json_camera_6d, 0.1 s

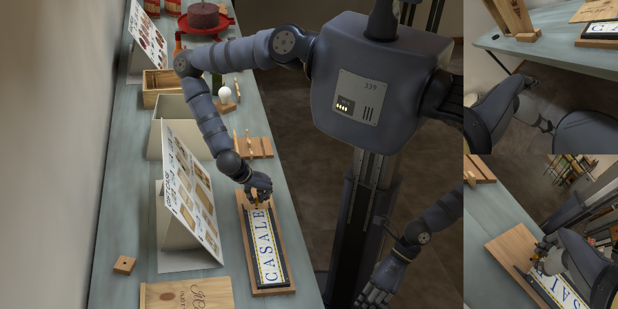R 80 143 1651, 0 79 61, 91 -25 32, 12, tips 15 32 125, 24 60 125, 6 58 125, -9 41 61, -21 40 55. L 381 383 1455, -27 65 70, 53 -51 68, 96, tips 15 12 123, 21 -106 124, 4 -106 125, -12 -107 122, -28 -104 102. Base. Camera 1960, 0 -79 -61
{"right": {"position": [0.080, 0.143, 1.651], "rotation": [-0.407, -0.555, 0.725, 0.913, -0.248, 0.323], "gripper": 0.012, "thumb": [0.015, 0.032, 0.125], "index": [0.024, 0.060, 0.125], "middle": [0.006, 0.058, 0.125], "ring": [-0.009, 0.041, 0.061], "little": [-0.021, 0.040, 0.055]}, "left": {"position": [0.381, 0.383, 1.455], "rotation": [-0.805, -0.556, 0.205, 0.526, -0.511, 0.679], "gripper": 0.096, "thumb": [0.015, 0.012, 0.123], "index": [0.021, -0.106, 0.124], "middle": [0.004, -0.106, 0.125], "ring": [-0.012, -0.107, 0.122], "little": [-0.028, -0.104, 0.102]}, "base": [0.000, 0.000, 0.000]}

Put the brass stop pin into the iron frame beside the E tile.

{"right": {"position": [0.080, 0.148, 1.655], "rotation": [-0.407, -0.555, 0.725, 0.913, -0.248, 0.323], "gripper": 0.000, "thumb": [0.015, 0.037, 0.124], "index": [0.024, 0.058, 0.125], "middle": [0.006, 0.057, 0.124], "ring": [-0.010, 0.041, 0.061], "little": [-0.021, 0.041, 0.055]}, "left": {"position": [0.381, 0.383, 1.455], "rotation": [-0.805, -0.556, 0.205, 0.526, -0.511, 0.679], "gripper": 0.096, "thumb": [0.015, 0.012, 0.123], "index": [0.021, -0.106, 0.124], "middle": [0.004, -0.106, 0.125], "ring": [-0.012, -0.107, 0.122], "little": [-0.028, -0.104, 0.102]}, "base": [0.000, 0.000, 0.000]}
